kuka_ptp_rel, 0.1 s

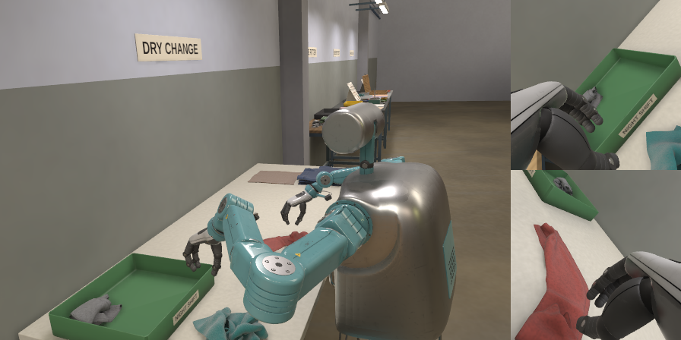R joints 35 81 -37 114 90 -34 -17, 487 -327 887, 17 13 -98, 77 61 21, 24, tips 15 27 124, 21 67 125, 4 66 125. L joints 58 94 -34 141 71 -69 53, 417 337 1021, 8 -1 -100, -100 0 -8, 43, tips 15 -18 124, 21 -75 125, 4 -76 126. Torso joints 249. Base. Camera -203 1063 1539, 51 -82 -26, -86 -51 -5

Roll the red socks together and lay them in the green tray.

R: PTP_REL {A1 -0.04, A2 0.11, A3 -0.02, A4 0.08, A5 0.05, A6 0.10, A7 0.00}
R: GRIP(24.3)
L: PTP_REL {A1 0.02, A2 0.11, A3 0.00, A4 0.08, A5 0.04, A6 0.06, A7 0.04}
L: GRIP(42.9)
